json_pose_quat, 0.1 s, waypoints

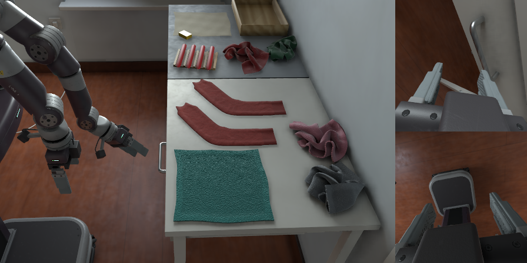R 327 -125 251, 0 0 -100, 0 -100 0, 94. L 483 137 65, 69 -1 -73, 60 -55 58, 62. Base. Camera 623 -796 1015, 6 74 -67, 100 -6 2
{"right": {"position": [0.327, -0.125, 0.251], "rotation": [0.000, 1.000, 0.000, -0.001], "gripper": 0.094}, "left": {"position": [0.483, 0.137, 0.065], "rotation": [0.179, 0.819, 0.438, 0.324], "gripper": 0.062}, "base": [0.000, 0.000, 0.000]}

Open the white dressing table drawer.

{"right": {"position": [0.326, -0.125, 0.250]}, "left": {"position": [0.487, 0.133, 0.063], "rotation": [0.219, 0.778, 0.473, 0.351], "gripper": 0.058}}
